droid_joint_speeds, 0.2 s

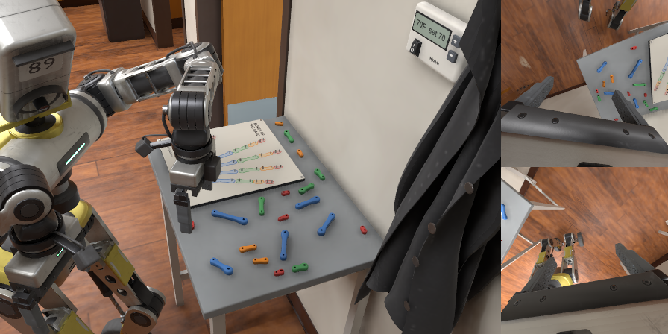R joints 5 112 28 127 -51 101 -135, 265 -305 295, 0 0 -100, 0 -100 0, 110. L joints 115 1 -85 76 -67 101 -102, 399 -61 294, 0 0 -100, 0 100 0, 110. Torso joints 410. Base. Camera 645 -665 910, -18 76 -63, 97 24 1

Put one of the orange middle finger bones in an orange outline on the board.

[0.00, 0.00, 0.00, 0.00, 0.00, 0.00, 0.00, 0.00, -0.03, 0.05, -0.03, 0.06, -0.02, -0.04, 0.04, 0.00, 0.000, 0.000, 0.000, 0.00]
